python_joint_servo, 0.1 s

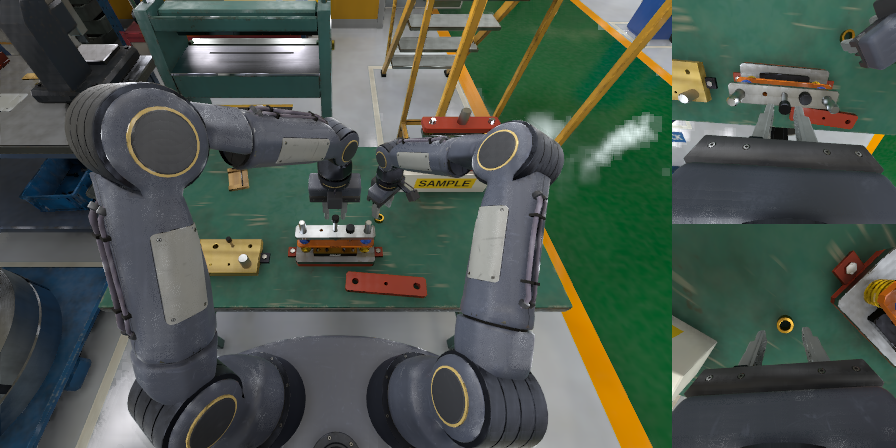R joints 1 60 11 75 -38 53 -15, 574 -143 60, 0 0 -100, -71 71 0, 51. L joints -29 42 1 92 -21 58 43, 454 2 200, 0 0 -100, 0 -100 0, 28. Torso joints 584. Base. Head 0 56. Camera 45 -1 766, 56 0 -83, 0 -100 0
right.servo_j([0.025, 1.049, 0.192, 1.314, -0.668, 0.927, -0.268])
right.gripper.move(0.051)
left.servo_j([-0.514, 0.734, 0.010, 1.606, -0.369, 1.010, 0.750])
left.gripper.move(0.028)
torso.move(0.584)
base.move(0.000, 0.000, 0.000)
head.move(0.000, 0.979)

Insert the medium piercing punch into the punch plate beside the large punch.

left.servo_j([-0.515, 0.731, 0.011, 1.602, -0.367, 1.018, 0.749])
